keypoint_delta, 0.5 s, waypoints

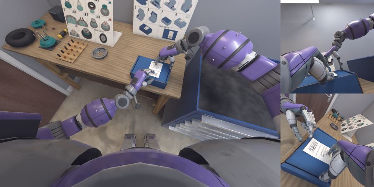R 143 452 397, 5 100 -2, -91 5 42, 48, tips 15 6 124, 16 94 125, 6 44 74, -10 41 66. L 67 437 309, 71 47 53, -12 81 -57, 15, tips 19 -24 124, 15 -65 125, 7 -44 74, -10 -40 66. Base. Head 0 66. Camera 538, 0 91 41, 100 0 0

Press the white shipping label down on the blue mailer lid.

R498519504510495495519503492t500500500i495498500m500500500r500500500 L500501505501496502500503497t495495500i500500500m500500500r500500500 B501500500 E499497
